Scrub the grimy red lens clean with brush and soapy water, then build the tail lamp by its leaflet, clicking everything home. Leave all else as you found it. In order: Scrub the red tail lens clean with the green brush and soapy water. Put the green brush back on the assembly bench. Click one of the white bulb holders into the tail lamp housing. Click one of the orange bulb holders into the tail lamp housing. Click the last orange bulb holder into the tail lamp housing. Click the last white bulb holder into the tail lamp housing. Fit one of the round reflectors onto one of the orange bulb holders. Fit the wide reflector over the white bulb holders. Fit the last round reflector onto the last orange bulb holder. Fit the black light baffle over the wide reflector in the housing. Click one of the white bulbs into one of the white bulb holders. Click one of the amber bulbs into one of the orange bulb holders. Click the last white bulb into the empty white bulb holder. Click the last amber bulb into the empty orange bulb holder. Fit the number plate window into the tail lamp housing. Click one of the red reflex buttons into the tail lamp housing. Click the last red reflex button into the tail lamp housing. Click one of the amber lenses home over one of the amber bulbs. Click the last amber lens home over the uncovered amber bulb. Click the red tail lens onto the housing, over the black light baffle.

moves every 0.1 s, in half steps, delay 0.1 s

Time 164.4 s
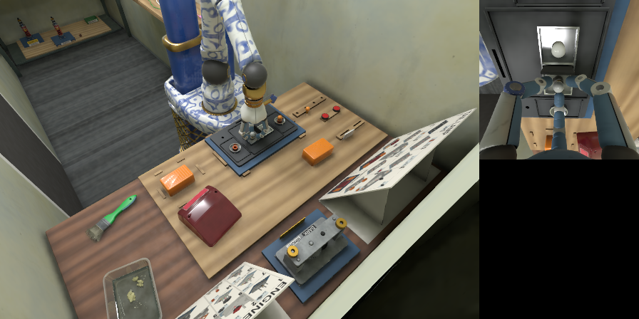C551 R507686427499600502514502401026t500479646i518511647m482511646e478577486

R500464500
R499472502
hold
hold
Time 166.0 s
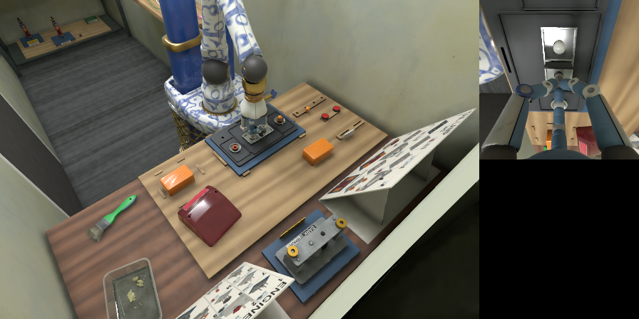C551 R507681427499600502514502401000t500491646i507504646m493504646e479577490

R500516500500500497500
R500522500
R500524500498500499500
R500528500
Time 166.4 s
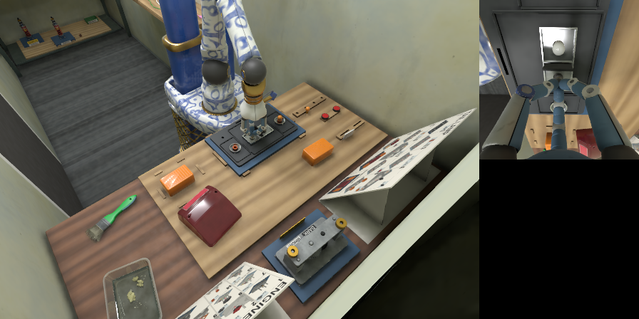C551 R507683427500600501514501401003t500491647i508504646m491505647e479577488

R499536502m501500500
R499538502t500499500
hold
Ri500499500m502499499
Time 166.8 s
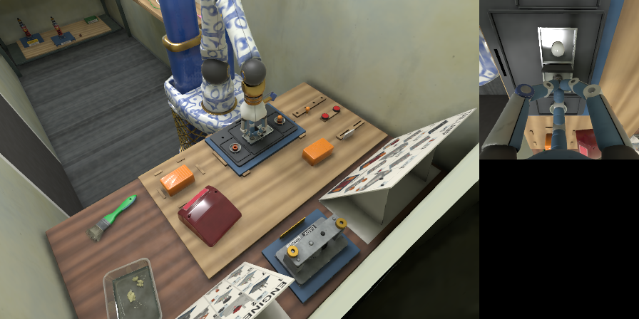C551 R507684427500600501514500401004t500492645i508506646m490505647e479577488

R502502497500500500500t500502500i495496498m507496497
Rt500504499i494496497m508496496
R501506498
hold
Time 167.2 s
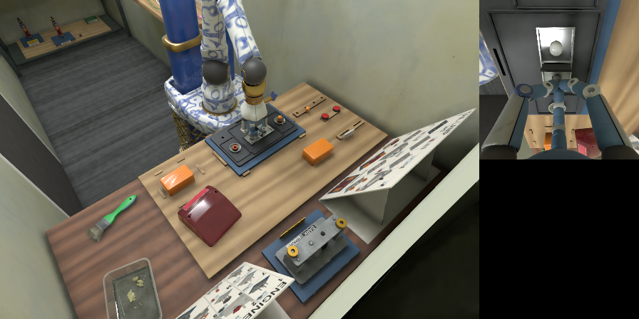C551 R508683427500600500514500401003t500491645i508504646m491504646e479577489

hold
R500504500
R500502500
R499500502
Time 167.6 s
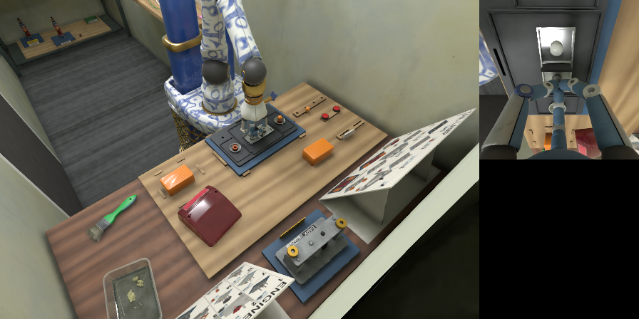C551 R508683427500600500514500401002t500491645i508504646m491504646e479577489

hold
R500496500t500503499i495497497m506497497
R500478500t500497500i501500499m500500499
R510468507t500489501i509505501m492505501
